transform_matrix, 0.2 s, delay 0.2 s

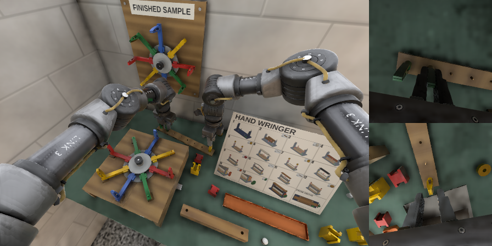R 547 -127 94, -4 -7 -100, 86 -51 0, 24. L 682 96 42, 8 -4 -100, -52 -85 0, 11. Base. Head 0 47. Camera 130 0 669, 68 0 -73, 0 -100 0
right matrix: 0.511 0.858 -0.045 0.547 0.855 -0.513 -0.074 -0.127 -0.087 0.000 -0.996 0.094; gripper: 0.024
left matrix: 0.851 -0.519 0.075 0.682 -0.518 -0.855 -0.044 0.096 0.087 -0.001 -0.996 0.042; gripper: 0.011
base: 0.000 0.000 0.000
head: -0.001 0.822

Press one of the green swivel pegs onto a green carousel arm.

left matrix: 0.864 -0.497 0.077 0.673 -0.495 -0.868 -0.041 0.101 0.087 -0.002 -0.996 0.068; gripper: 0.000
